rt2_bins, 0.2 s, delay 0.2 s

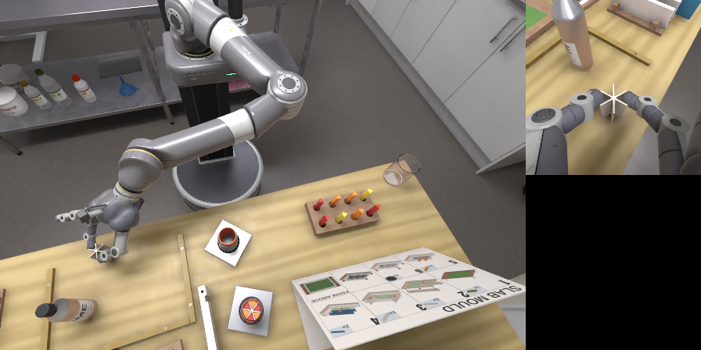R 630 -353 87, 44 -64 -63, -82 -57 0, 24, tips 0 -26 176, 30 122 159, 0 22 179, -30 124 157. Camera 856 -19 770, -44 18 -88, 25 97 7

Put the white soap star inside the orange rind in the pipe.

0 132 155 139 128 128 144 243 128 131 128 128 122 133 128 123 127 128 124 132
